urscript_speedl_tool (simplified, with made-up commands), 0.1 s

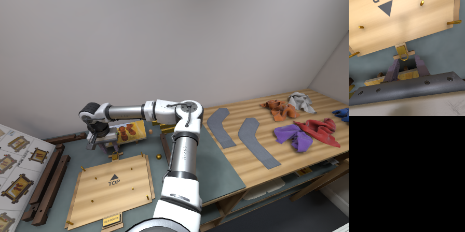R -306 526 382, 1 100 0, -97 1 -23, 42. Base. Camera 1431, 0 64 77, 100 0 0

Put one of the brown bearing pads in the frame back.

speedl(in_tool([-0.148, 0.107, -0.017, 0.00, -0.02, 1.39]), a=5)
rq_move(152)
set_base([0.000, 0.000, 0.00])
